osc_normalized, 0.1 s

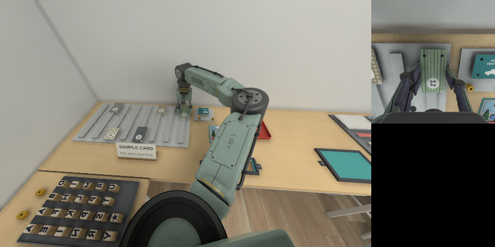R 816 -120 827, 0 0 -100, -26 -97 0, 55. Base. Head -11 47. Camera 234 -15 1335, 67 -13 -73, -19 -98 0

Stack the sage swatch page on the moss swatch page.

[0.000, 0.000, 0.037, 0.000, 0.000, 0.000, 0.21, 0.000, 0.000, 0.000, 0.000, 0.000]
